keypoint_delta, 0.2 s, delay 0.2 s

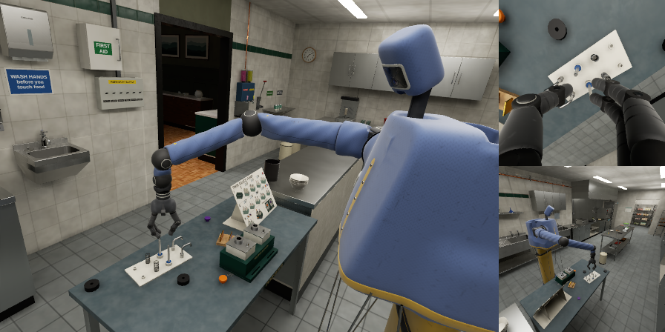R -332 739 1080, 1 100 0, -98 1 -21, 31, tips 0 -28 177, 15 26 178, -15 26 178. Base. Camera 921, 3 34 94, 100 -8 0

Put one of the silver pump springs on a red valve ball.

R429554492502501501493500500t500500500i500500500m500500500 B500500500
